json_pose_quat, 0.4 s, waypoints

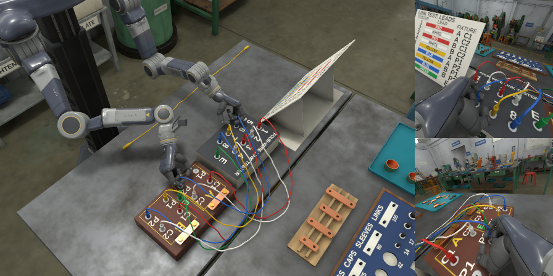R 692 -101 71, 72 13 -69, 19 -98 2, 6, tips 18 31 106, 19 61 107, 6 42 73, -10 40 66, -22 39 59. L 666 174 97, 54 -49 -68, -69 -72 -3, 5, tips 17 -31 107, 18 -61 107, 6 -43 74, -10 -40 66, -21 -39 60. Base. Camera 1149 -499 1058, -42 46 -78, 74 67 -1
{"right": {"position": [0.692, -0.101, 0.071], "rotation": [0.029, -0.913, -0.094, -0.395], "gripper": 0.006, "thumb": [0.018, 0.031, 0.106], "index": [0.019, 0.061, 0.107], "middle": [0.006, 0.042, 0.073], "ring": [-0.010, 0.040, 0.066], "little": [-0.022, 0.039, 0.059]}, "left": {"position": [0.666, 0.174, 0.097], "rotation": [0.137, 0.849, -0.346, 0.374], "gripper": 0.005, "thumb": [0.017, -0.031, 0.107], "index": [0.018, -0.061, 0.107], "middle": [0.006, -0.043, 0.074], "ring": [-0.010, -0.040, 0.066], "little": [-0.021, -0.039, 0.060]}, "base": [0.000, 0.000, 0.000]}

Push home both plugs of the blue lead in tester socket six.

{"right": {"position": [0.695, -0.102, 0.077], "rotation": [0.037, -0.916, -0.089, -0.389], "gripper": 0.016, "thumb": [0.018, 0.026, 0.107], "index": [0.015, 0.070, 0.108], "middle": [0.006, 0.044, 0.077], "ring": [-0.010, 0.040, 0.065], "little": [-0.021, 0.040, 0.059]}, "left": {"position": [0.668, 0.176, 0.102], "rotation": [0.147, 0.854, -0.341, 0.364], "gripper": 0.017, "thumb": [0.017, -0.027, 0.107], "index": [0.014, -0.073, 0.108], "middle": [0.006, -0.043, 0.076], "ring": [-0.010, -0.041, 0.066], "little": [-0.022, -0.039, 0.059]}}
